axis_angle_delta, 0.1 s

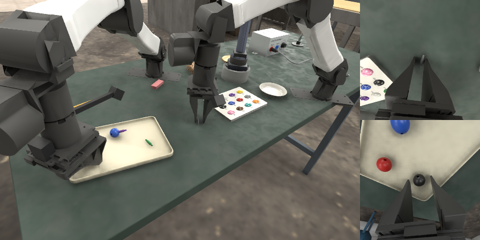R 507 -322 22, 0 0 -100, 23 97 0, 39. L 311 -108 12, 1 -1 -100, 17 -99 1, 19. Camera 790 -109 375, -78 -9 -61, -16 99 6

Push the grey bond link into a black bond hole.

right rotation: -0.07 -1.00 0.01 0.1
left position: -0.1 -0.4 0.3; rotation: -0.34 0.94 0.08 1.2
